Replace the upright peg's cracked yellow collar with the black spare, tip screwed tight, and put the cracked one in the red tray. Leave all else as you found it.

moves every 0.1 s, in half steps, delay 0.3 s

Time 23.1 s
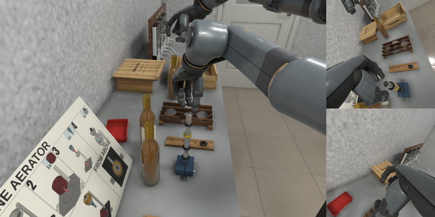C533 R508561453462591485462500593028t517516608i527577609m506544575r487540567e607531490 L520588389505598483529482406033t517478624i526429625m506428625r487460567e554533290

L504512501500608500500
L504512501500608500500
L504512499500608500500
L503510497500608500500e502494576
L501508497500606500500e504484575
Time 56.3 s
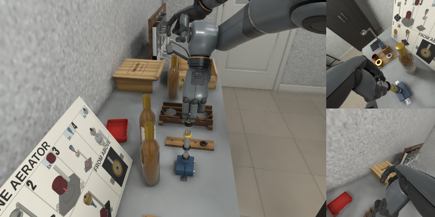C533 R508561453462591485462500593028t517516608i527577609m506544575r487540567e607531490 L519596390502599517511483598011t516467623i525440625m506440624r487458557e556509332

L499500498500500500500
hold
hold
Lt505482494m500508496r500499499
Lt504484495i499508497m500507496
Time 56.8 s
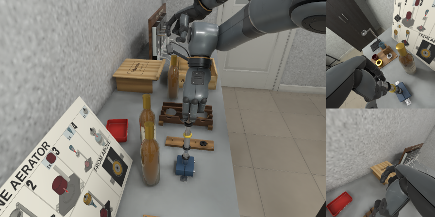C533 R508561453462591485462500593028t517516608i527577609m506544575r487540567e607531490 L519597390501599516512484598011t516467623i525440625m506440624r487458557e556509332

L500500500502502499500t502493498i500504499m500503499
L498498501504504499500t499500500i500499500m500499500r500501501
L498498501503512497500t499501500i500499500m500499500
L498500501501524497500t499502500i500499500m500498500
L499500503500546500500t500502500i500498500m500498500
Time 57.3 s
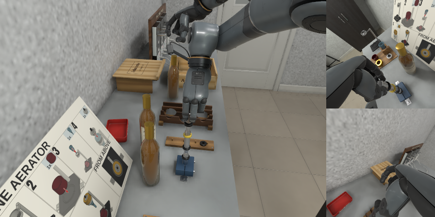C533 R508561453462591485462500593028t517516608i527577609m506544575r487540567e607531490 L520597390501599516513484598012t516468623i525440625m506440624r486457556e556509332

L499498503500568500500t500504500i500496500m500496500
L501498502500586500500t501509500i501490500m500490500r500501504e497472463
L500500500500600500500t501507500m500490500r500501505
L500502500500606500500m500495500r500501506e497474446
L499500503502608499500r500501505
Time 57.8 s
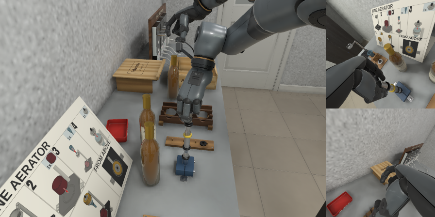C533 R508561453462591485462500593028t517516608i527577609m506544575r487540567e607531490 L519596391510598515552483584020t516472624i525435625m506435624r487458557e555507328

L499498503502608499500r500500504e498486441
L501500502500608500500r500500503
L503500501500608500500e500494449
L503502501499608498500
L502500499499598498500e502496471
